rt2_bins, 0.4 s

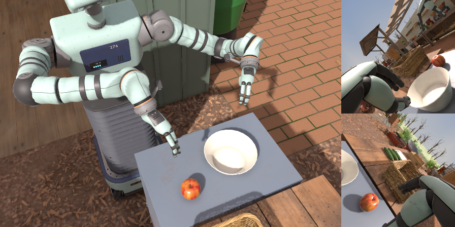R 603 71 205, 14 5 -99, 95 27 14, 81, tips 13 -10 103, 18 89 104, 3 90 105. L 513 379 160, 42 -31 -86, -77 38 -51, 20, tips 13 -25 103, 18 -56 105, 4 -60 105. Camera 1073 -66 931, -60 20 -77, 36 93 -5

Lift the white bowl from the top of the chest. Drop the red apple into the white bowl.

0 176 149 83 129 118 147 0 128 128 128 128 128 128 128 128 128 145 124 100 117 93 97 160 128 128 128 128 128 128 128 128 128
